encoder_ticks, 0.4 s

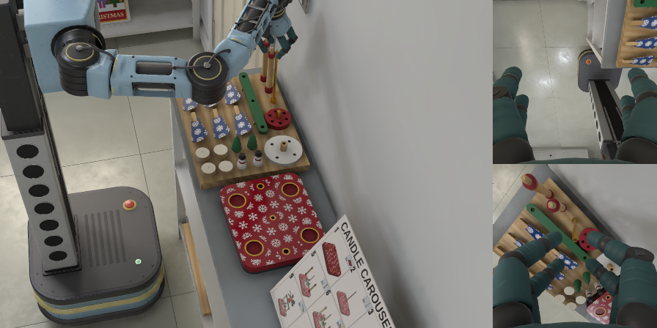R joints 86 20 -74 74 81 -92 96, 571 -52 250, 13 14 -98, 72 -69 0, 26, tips 19 -21 132, 19 21 131, -19 21 131, -19 -21 131. L joints 109 65 -88 117 -74 104 -37, 402 255 320, 0 0 -100, 0 -100 0, 112, tips 19 66 131, 19 -66 131, -19 -66 131, -19 66 131. Torso joints 726. Base. Camera 125 -1450 1475, 17 63 -76, 97 -22 4
3026,2277,1205,2895,2970,1007,3144,26,19,-21,132,19,21,131,-19,21,131,-19,-21,131,3292,2792,1048,3376,1209,3228,1632,112,19,66,131,19,-66,131,-19,-66,131,-19,66,131,726,0,0,2048

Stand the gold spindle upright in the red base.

2962,2294,1179,2919,2925,1065,3148,26,19,-21,131,19,21,131,-19,21,131,-19,-21,131,3292,2792,1048,3375,1209,3228,1632,112,19,66,131,19,-66,131,-19,-66,131,-19,66,131,726,0,0,2048
